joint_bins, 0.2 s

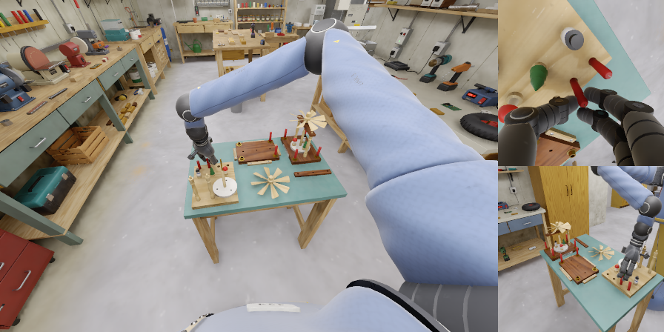R joints 103 11 -115 100 -66 -14 139, 818 66 86, 38 -2 -92, 72 63 29, 1, tips 0 -15 176, 15 13 178, -15 5 175. Torso joints 661. Base. Camera 138 -18 698, 69 -13 -71, -19 -98 0

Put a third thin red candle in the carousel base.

133 133 128 127 129 133 122 0 128 128 128 128 128 128 128 128 128 127 128 128 128
